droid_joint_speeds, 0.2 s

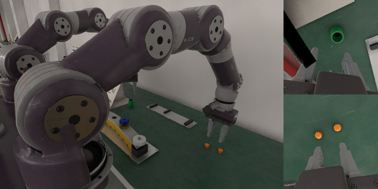R joints 4 57 14 61 1 48 -5, 578 -227 80, -1 1 -100, 0 -100 -1, 36. L joints 12 48 20 64 0 48 44, 554 292 111, 0 0 -100, 83 -56 0, 52. Torso joints 734. Base. Camera 8 -414 453, 63 69 -37, 74 -67 2

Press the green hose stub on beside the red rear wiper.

[0.11, 0.42, -0.24, -0.51, 0.00, 0.32, -0.10, 0.62, -0.07, 0.25, -0.08, -0.23, -0.04, 0.07, 0.29, 0.45, 0.000, 0.000, 0.000, 0.00]
